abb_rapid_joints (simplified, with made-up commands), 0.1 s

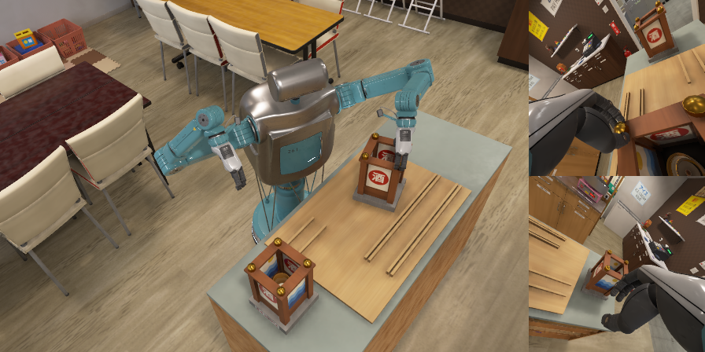R joints 140 76 -68 116 99 -109 42, 400 -360 1155, 0 1 -100, 100 0 0, 35, tips 15 22 124, 24 72 125, 7 71 125. L joints 141 56 -102 112 100 -67 27, 521 199 1053, -1 1 -100, -86 51 1, 17, tips 16 -31 124, 23 -63 125, 6 -64 125. Torso joints 182. Base. Camera 1278 -567 2101, -65 22 -73, 42 90 -10
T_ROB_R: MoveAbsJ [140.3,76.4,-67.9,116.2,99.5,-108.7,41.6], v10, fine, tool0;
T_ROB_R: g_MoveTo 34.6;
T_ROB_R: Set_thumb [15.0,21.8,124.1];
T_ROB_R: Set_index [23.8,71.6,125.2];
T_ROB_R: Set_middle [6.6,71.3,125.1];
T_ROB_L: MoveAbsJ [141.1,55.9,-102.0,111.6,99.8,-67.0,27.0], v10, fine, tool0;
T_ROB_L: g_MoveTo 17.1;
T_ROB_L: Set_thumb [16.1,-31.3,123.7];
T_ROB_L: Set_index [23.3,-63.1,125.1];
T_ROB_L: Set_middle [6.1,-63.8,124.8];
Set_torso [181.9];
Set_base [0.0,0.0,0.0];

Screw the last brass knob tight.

T_ROB_R: g_MoveTo 34.7;
T_ROB_R: Set_thumb [15.1,21.8,124.2];
T_ROB_R: Set_index [23.3,71.7,125.1];
T_ROB_R: Set_middle [6.6,71.4,125.1];
T_ROB_L: MoveAbsJ [132.6,55.8,-94.9,101.2,116.4,-68.7,-10.6], v500, fine, tool0;
T_ROB_L: g_MoveTo 2.7;
T_ROB_L: Set_thumb [15.1,-42.3,120.7];
T_ROB_L: Set_index [23.3,-58.1,123.1];
T_ROB_L: Set_middle [6.1,-57.8,122.8];
Set_base [0.1,-0.1,0.0];
